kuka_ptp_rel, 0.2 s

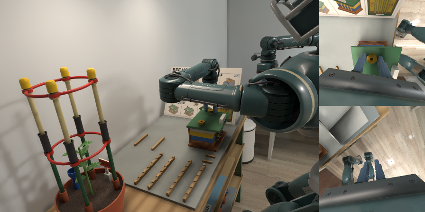R joints 118 63 -102 130 -72 91 65, 329 -228 194, 0 1 -100, 3 -100 -1, 18. L joints 95 30 -90 106 -85 92 -2, 418 78 141, -1 0 -100, -98 -21 1, 35. Torso joints 301. Base. Camera -236 798 566, 77 -51 -37, -58 -80 -11

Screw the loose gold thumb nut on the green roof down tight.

R: PTP_REL {A1 0.17, A2 -0.05, A3 0.11, A4 -0.14, A5 0.25, A6 0.17, A7 -0.06}
L: PTP_REL {A1 0.56, A2 -0.16, A3 -0.39, A4 0.06, A5 0.08, A6 -0.12, A7 24.31}
SET_torso({t1 -1.6})
